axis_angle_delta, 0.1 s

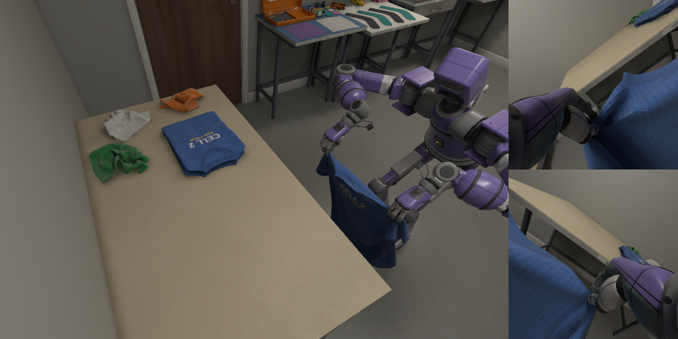R 535 -191 804, 17 0 -99, 98 0 17, 0, tips 16 47 121, 19 58 126, 3 54 124, -13 50 122. L 535 192 805, 18 1 -98, -98 0 -18, 0, tips 16 -47 121, 24 -58 126, 4 -54 124, -13 -49 121. Base. Camera 1303 479 1697, -34 -59 -73, -88 48 2

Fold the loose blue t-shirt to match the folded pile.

right position: 0.5 0.0 0.9; rotation: 0.28 -0.96 0.00 0.7; thumb: 0.4 2.8 -1.7; index: 0.1 -2.5 -1.1; middle: 0.1 -1.0 -0.5; ring: 0.1 0.0 0.0
left position: 0.4 0.0 0.9; rotation: -0.48 -0.88 0.00 0.5; thumb: 0.4 -2.8 -1.7; index: -0.5 2.5 -1.2; middle: 0.1 0.9 -0.5; ring: 0.0 0.0 0.0
base: 0.0 0.0 0.0
